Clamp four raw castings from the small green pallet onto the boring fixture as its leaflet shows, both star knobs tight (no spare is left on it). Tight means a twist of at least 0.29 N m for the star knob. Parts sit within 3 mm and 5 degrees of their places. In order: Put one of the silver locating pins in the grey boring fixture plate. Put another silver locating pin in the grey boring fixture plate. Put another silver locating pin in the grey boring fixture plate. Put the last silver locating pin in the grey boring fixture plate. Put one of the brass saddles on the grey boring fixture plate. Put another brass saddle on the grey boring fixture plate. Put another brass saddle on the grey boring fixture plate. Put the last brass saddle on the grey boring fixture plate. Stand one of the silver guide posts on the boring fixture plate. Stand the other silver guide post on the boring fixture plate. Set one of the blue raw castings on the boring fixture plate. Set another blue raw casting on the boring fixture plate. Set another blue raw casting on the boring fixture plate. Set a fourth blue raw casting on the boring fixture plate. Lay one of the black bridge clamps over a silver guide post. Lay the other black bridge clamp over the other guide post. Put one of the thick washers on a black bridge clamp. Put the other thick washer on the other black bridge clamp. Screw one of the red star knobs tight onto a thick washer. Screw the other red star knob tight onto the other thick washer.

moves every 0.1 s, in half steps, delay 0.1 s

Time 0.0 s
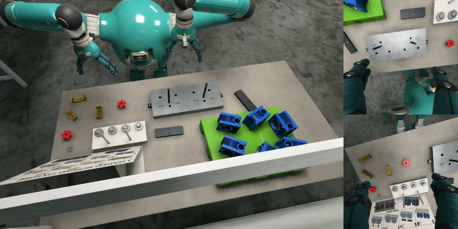C560 R418636383500600500600500498126t500425646i512574647m488574647e353594413 L508629395500600500400500501126t500575645i512426647m488426647e567600430

hold
R500494500e499508491 L500494500e500502493
R501480502e498514479 L499480503e500502483
R502464503497500499500e500508476 L499464503497500499500e499494481
R499450503e503498479 L499452503e497484481
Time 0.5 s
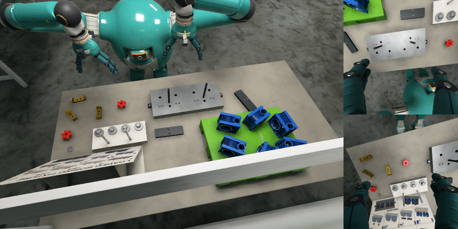C560 R418633383500600500600500499126t500425646i512574647m488574647e352595411 L508625395500600499400500501126t500575645i512426647m488426647e567600428

R501440504e509488484 L501442504e493474483
R499444503500500500500e510480491 L499444503498500501500e493468493
R501458502e508478497 L499458503e497466502
R501462502e507476500 L501462502e497462507
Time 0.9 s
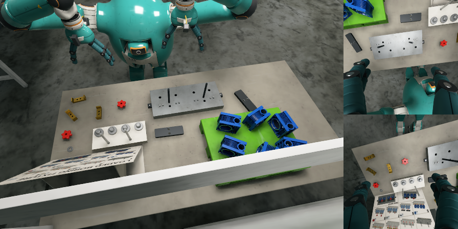C560 R418621384500600498600500499126t500425646i512574647m488574647e354593408 L508613396499600497400499501126t500575645i512426647m488426647e566594425

R501456502e508472504 L500456500e495456511
R500462500e507474507 L500462500e495458511
R499470498500500500500e510482508 L499468498e496462512
R499476496500500500500e511484512 L499474496502500499500e495460518
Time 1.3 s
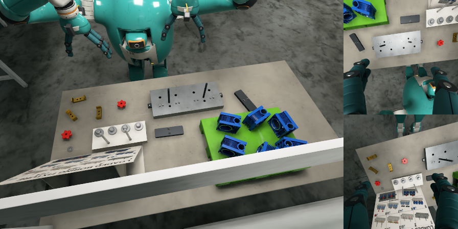C560 R418612384500600498600500499126t500425646i512574647m488574647e356587409 L508605396499600497400499501126t500575645i512426647m488426647e565586427

R500494493503500501500e512498507 L500492493504500499500e495472513
R500508493504500499500e508510497 L501506490
R501512494 L500510493
L499500498500500500500
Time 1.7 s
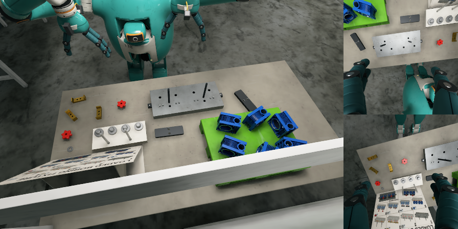C560 R418612383500600501600500499126t500425646i512574647m488574647e358586410 L508604395500600500400500501126t500575645i512426647m488426647e564580429

R499490503
hold
R494504499t500506500i500494500m500494500 L501498502
R480520492t500512500i500488500m500488500e479500512
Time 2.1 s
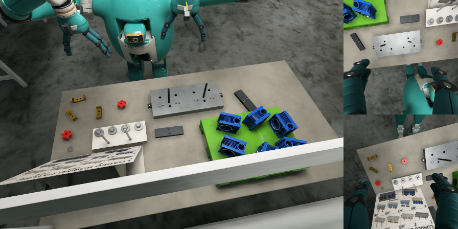C560 R418611383500600500600500499126t500425646i512573647m488573647e358587410 L508603395500600500400500501126t500575645i512426647m488426647e564581429

R462538482t500511500i500489500m500489500e462496523
R443554476t500509499i500490499m500490499e449490535
R432568471t500507500i500489500m500489500e444500535
R428572469498500501500t500506500i500489500m500489500e447520529
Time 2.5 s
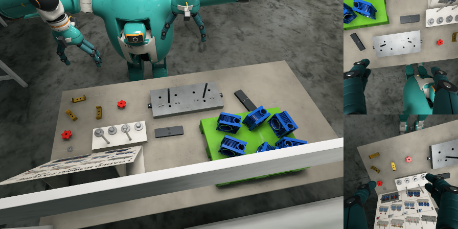C560 R409621379500600501600500498103t500439646i512559647m488559647e350586414 L508603395500600500400500501126t500575645i512426647m488426647e564580429

R427572467t500506500i500488500m500488500e452534522
R427572470t500507500i500489500m500489500e457536522
R427574470t500507500i500489500m500489500e461536521
R427574470t500508500i500488500m500488500e466534521
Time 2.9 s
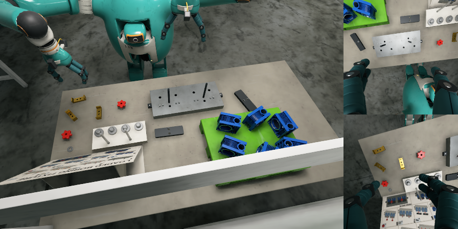C560 R393637372500600500600500498081t500447646i512545647m488545647e340592419 L508603395500600500400500501126t500575645i512426647m488426647e564581429

R425574468t500509500i500488500m500488500e472534519
R427574467t500509500i500488500m500488500e475532517
R430574468t500509500i500490500m500490500e480536513
R429580470t500510500i500495500m500495500e482542510
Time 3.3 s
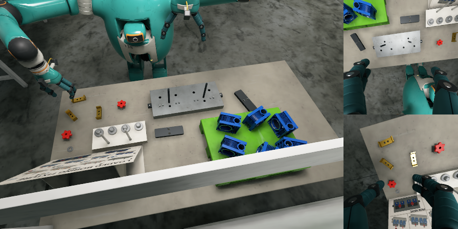C560 R377654365500600500600500498057t500457646i512531647m488531647e333599423 L508603395500600500400500501126t500575645i512426647m488426647e564580429

R431574469t500512500i500496500m500496500
R433580473t500511500
R442574474t500506498i500493498m500493498
R456564481t500502500i500499500m500499500
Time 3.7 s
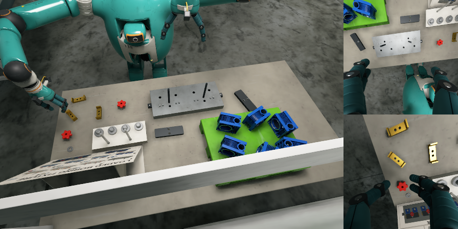C560 R362671358500600501600500498039t500470646i512526647m488526647e331608425 L508603395500600500400500501126t500575645i512426647m488426647e564580429

R473546489t500502500i500501500m500501500
R489522495498500501500
hold
hold
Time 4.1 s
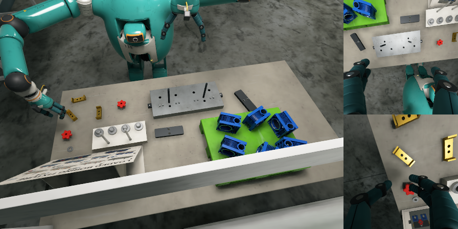C560 R357679356500600500600500498036t500472645i512526646m488526646e330613424 L508603395500600500400500501126t500575645i512426647m488426647e564580429

R500498500
hold
hold
hold
R500498500
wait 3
B500503504
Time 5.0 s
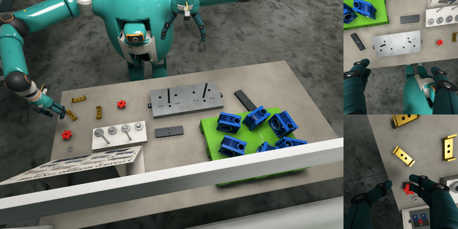C560 R357679356500600500600500498036t500473645i512526646m488526646e330613424 L508603395500600500400500501126t500575645i512426647m488426647e564580429

B501510512
B502519522
R506498498 B503526529
B504530534
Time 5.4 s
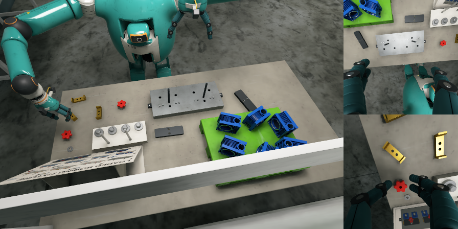C560 R368679351500600500600500503036t500473645i512526646m488526646e337613420 L517603397500600500400500496126t500575645i512426647m488426647e570580433

B504531536
B503528534
B502524529
B502518521
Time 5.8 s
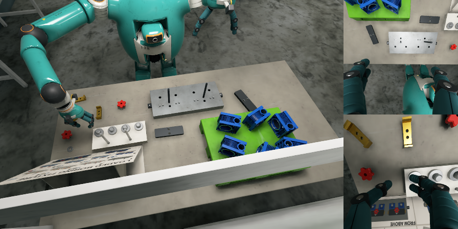C560 R397679342499600500599500513036t500473645i512526646m488526646e357613407 L540603403499600500401499486126t500575645i512426647m488426647e588580444

B501510511
hold
hold
hold
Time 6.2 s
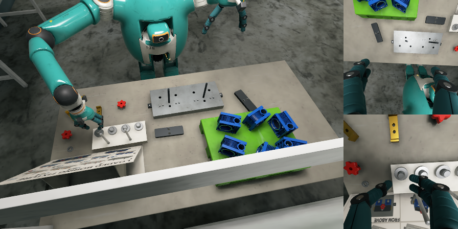C560 R405679340499600500599501516036t500473645i512526646m488526646e366613403 L546603405499600500401499483126t500575645i512426647m488426647e595580449

hold
hold
hold
hold
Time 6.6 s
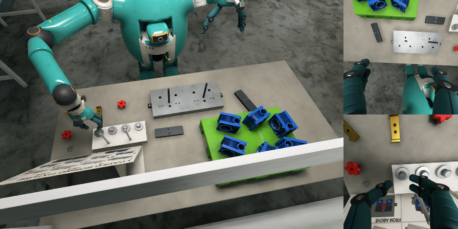C560 R404678340500600500599500516036t500473645i512526646m488526646e366613403 L546603405500600500401500483126t500575645i512426647m488426647e595580449

hold
R502514499
R503530498
R503544498
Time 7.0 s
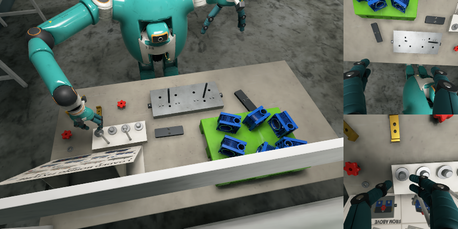C560 R404681340500600500599500516036t500473645i512526646m488526646e366614403 L546603406500600499401500483126t500575645i512426647m488426647e595580449

R502546499t500504500i500496500m500496500
R500540500t500505500i500495500m500495500
R500530500t500505500
R500516500t500505500i500495500m500495500
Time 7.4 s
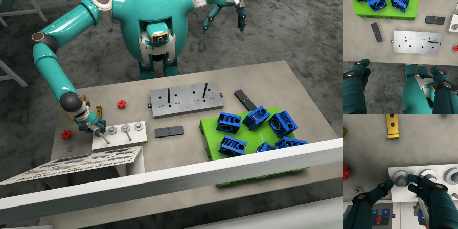C560 R405690340500600500599500516029t500477645i512522646m488522646e367618402 L546603405500600500401500483126t500575645i512426647m488426647e595580449

Rt500505500i500495500m500495500
Rt500505500i500495500m500495500
Rt500505500i500495500m500495500
Rt500505500i500495500m500495500
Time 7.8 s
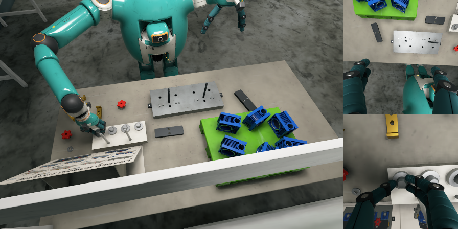C560 R405691340500600500599500516018t500482646i512517647m488517647e367619402 L546603405500600500401500483126t500575645i512426647m488426647e595580449

Rt500501500i500499500m500499500
Rt500513494i500490496m500491496
Rt500525486i500481491m500481491
Rt500533480i500474487m500474487
Rt500531481m500476488
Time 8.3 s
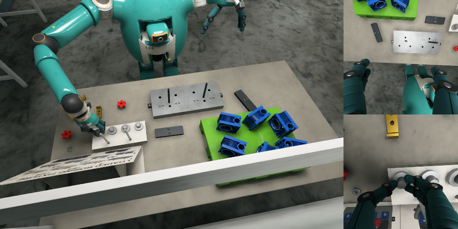C560 R405691340500600500599500516012t500485645i512515646m488515646e367619402 L546603405500600500401500483126t500575645i512426647m488426647e595580449

R500496500t500530482m500475488
R500482500
R500464500
R503450501
